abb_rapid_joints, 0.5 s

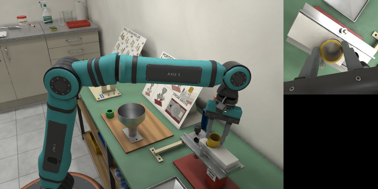R joints 6 10 83 -12 96 -76, 719 -115 216, -18 -18 -97, -93 36 10, 42. Camera 431 -729 755, 4 86 -50, 100 -5 -1
MoveAbsJ [6.1,10.1,82.7,-11.8,96.2,-75.8], vmax, fine, tool0;
g_MoveTo 42.1;

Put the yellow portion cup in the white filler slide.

MoveAbsJ [3.3,8.3,86.5,-18.6,91.5,-71.1], vmax, fine, tool0;
g_MoveTo 32.3;
